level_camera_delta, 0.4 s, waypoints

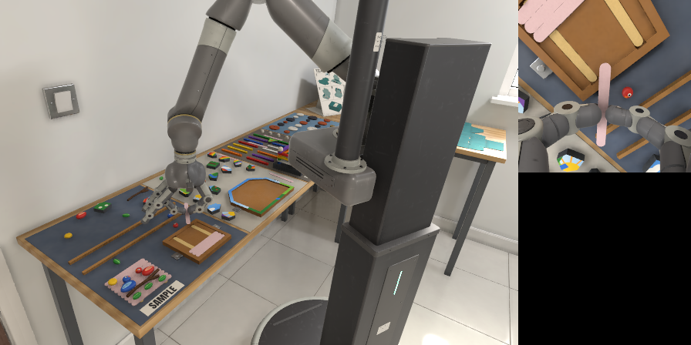R -193 572 841, -3 100 -1, -97 -4 -26, 3, tips 0 -16 158, 30 116 164, 0 11 160, -30 116 163. Base. Camera 1414, 2 45 89, 100 -4 0

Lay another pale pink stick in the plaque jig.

R539503435500567497497t500501500i500500500m500498499r500500500
